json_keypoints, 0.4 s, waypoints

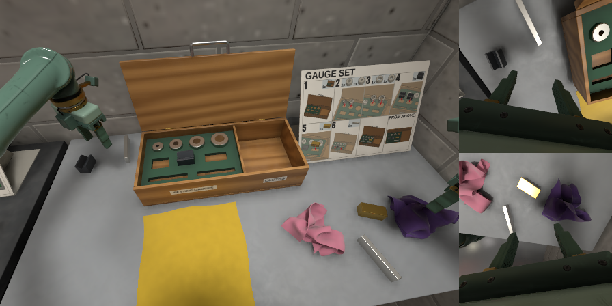R 345 -446 196, 1 1 -100, 51 -86 0, 62. L 549 369 158, 0 0 -100, -42 -91 0, 62. Base. Head 0 50. Camera 126 0 602, 64 0 -77, 0 -100 0
{"right": {"points": [343.5, -446.6, 315.5, 323.5, -410.7, 195.5, 365.8, -481.2, 195.5]}, "left": {"points": [549.0, 369.9, 277.7, 531.7, 332.3, 157.9, 565.6, 406.5, 157.6]}, "base": [0.0, 0.0, 0.000], "head": [-0.002, 0.872]}

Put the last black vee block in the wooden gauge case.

{"right": {"points": [343.4, -446.7, 315.3, 323.4, -410.8, 195.3, 365.7, -481.2, 195.3]}, "left": {"points": [552.2, 477.1, 280.6, 553.0, 435.8, 160.7, 550.2, 517.9, 160.6]}}
